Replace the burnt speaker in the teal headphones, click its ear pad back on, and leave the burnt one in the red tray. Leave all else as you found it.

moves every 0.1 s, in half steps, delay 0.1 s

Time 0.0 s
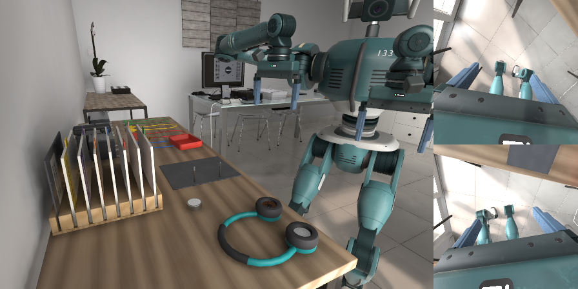C519 R546535429500600501424500565110e513491495 L603548379500600500423501564110e672503353

hold
B504500498
B515499491
B529497483
B542495476
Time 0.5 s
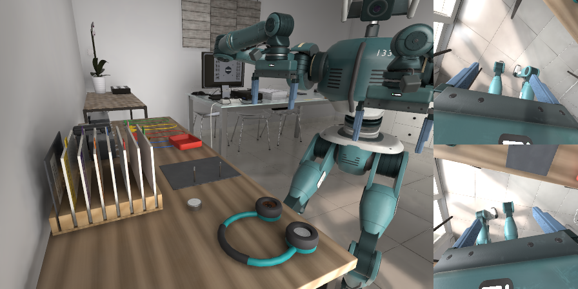C519 R541534428500600500425500567110e509491494 L596547376500600499425500566110e665503348

B551493471
B556493467
B558493465
B557493466
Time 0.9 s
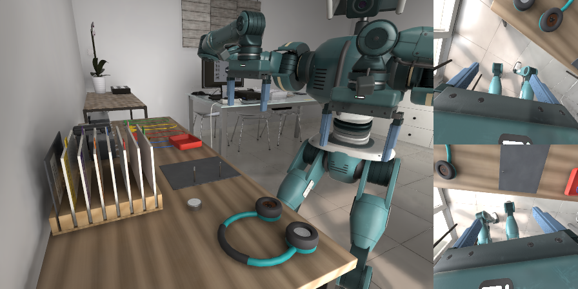C519 R518535421500600500432500574110e493491491 L568548364500600500432501573110e634503330

B551494470
B541495476
B529496483
B516498491
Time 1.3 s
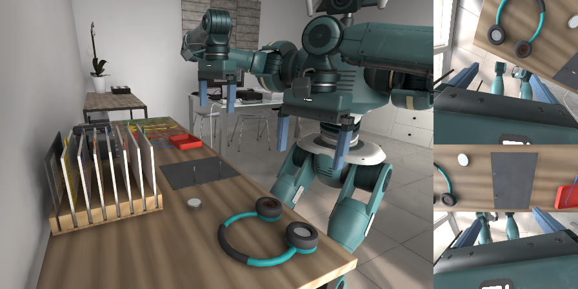C519 R500535418500600501438500579110e480491489 L545548357501600500437501578110e608503318

hold
hold
hold
hold
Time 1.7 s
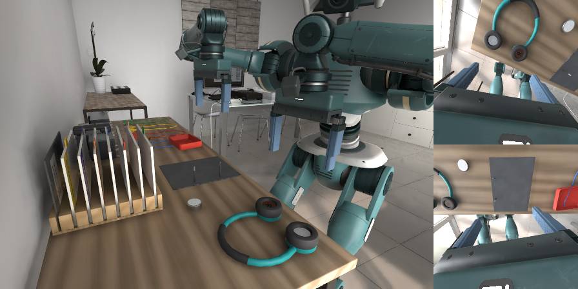C519 R499535418500600500438500579110e479491489 L545547357500600499438501578110e607503317

hold
hold
R507506488500500500466 L498510495505502504460
R519514471500502500500 L495520487512506507460
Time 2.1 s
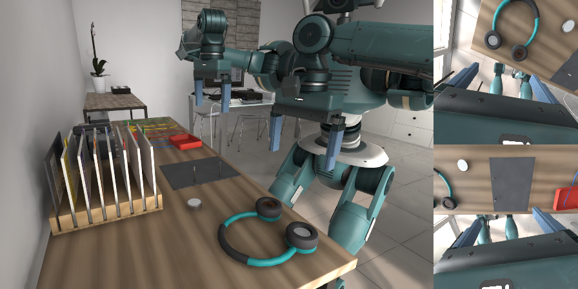C519 R500535417500600500439500579107e479491488 L544548357499600501438499579106e608504317

R535524450500504500500 L493526482519510511460
R545532432500508500500 L490530483524512515460
R551538422500510500500 L491530485525512517460
R553540418500510500500 L492528488525512517460
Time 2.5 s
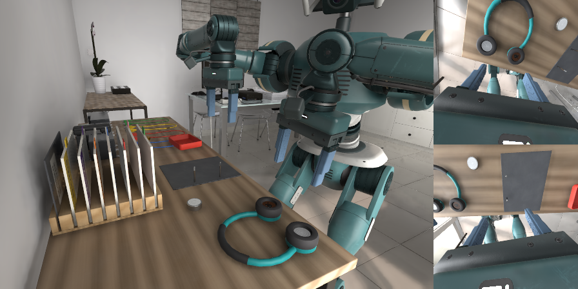C519 R509542403500600501443499582076e480492471 L542555353490598518446479582070e617511315

R556540417498510499500e519508406 L491530490526512516460
R556538417498510499500e527506409 L493532491526512516460
R555538419500510500500 L494536493525512517460
R553538418498510499500 L495536496524510515460
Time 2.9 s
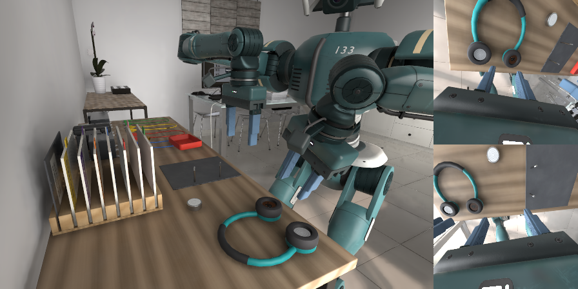C519 R521551385500600501449499586076e486494450 L541562351481590539458457580034e625518315

R551542422498510499500 L497530497514506508465
R549550428498508499500 L498524499505502504500
R538554442497506501500 L499514502
R524556460499506502500 L500508500
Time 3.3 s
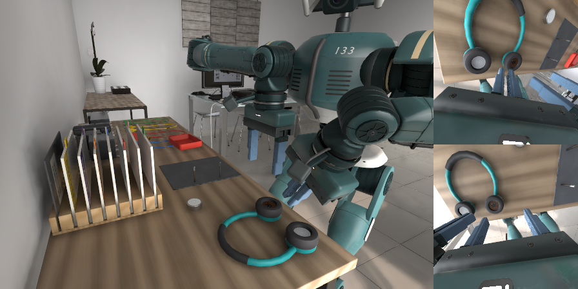C519 R531561369500600501455500589076e495500434 L540567351478586545462450578000e627521316

R511546481
R502530495
R500516500498500499500
R500508500
